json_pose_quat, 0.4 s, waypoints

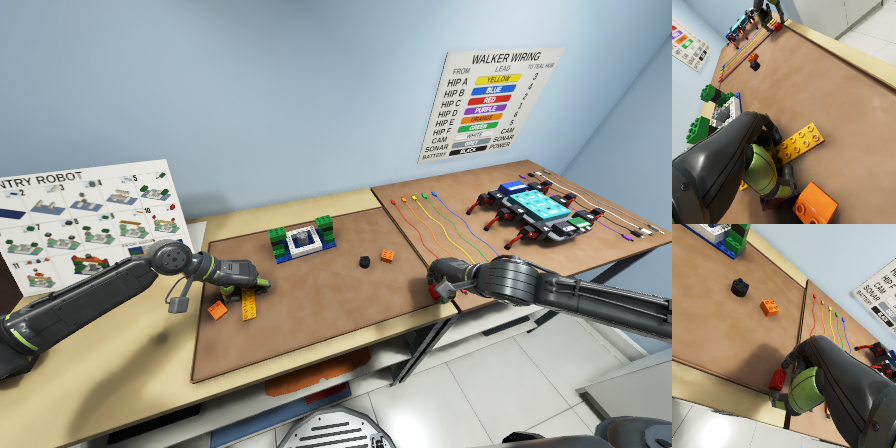R 378 -304 25, 0 1 -100, 100 5 0, 24, tips 15 20 124, 15 74 125, 7 43 74, -10 41 66, -21 39 60. L 429 182 0, 0 1 -100, -21 98 1, 23, tips 16 -20 107, 17 -73 107, 6 -43 75, -10 -40 66, -21 -39 59. Base. Camera 104 -10 548, 72 -9 -68, -12 -99 0
{"right": {"position": [0.378, -0.304, 0.025], "rotation": [0.003, -0.690, -0.724, -0.002], "gripper": 0.024, "thumb": [0.015, 0.020, 0.124], "index": [0.015, 0.074, 0.125], "middle": [0.007, 0.043, 0.074], "ring": [-0.010, 0.041, 0.066], "little": [-0.021, 0.039, 0.060]}, "left": {"position": [0.429, 0.182, 0.000], "rotation": [0.001, 0.107, -0.994, -0.003], "gripper": 0.023, "thumb": [0.016, -0.020, 0.107], "index": [0.017, -0.073, 0.107], "middle": [0.006, -0.043, 0.075], "ring": [-0.010, -0.040, 0.066], "little": [-0.021, -0.039, 0.059]}, "base": [0.000, 0.000, 0.000]}

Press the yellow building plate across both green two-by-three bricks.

{"right": {"position": [0.378, -0.303, 0.024], "rotation": [0.006, -0.693, -0.721, -0.002], "gripper": 0.017, "thumb": [0.015, 0.025, 0.124], "index": [0.015, 0.070, 0.125]}, "left": {"position": [0.428, 0.182, -0.003], "rotation": [0.001, 0.108, -0.994, 0.000], "gripper": 0.016, "thumb": [0.017, -0.025, 0.106], "index": [0.017, -0.069, 0.108], "ring": [-0.010, -0.041, 0.066]}, "base": [0.000, -0.001, -0.001]}
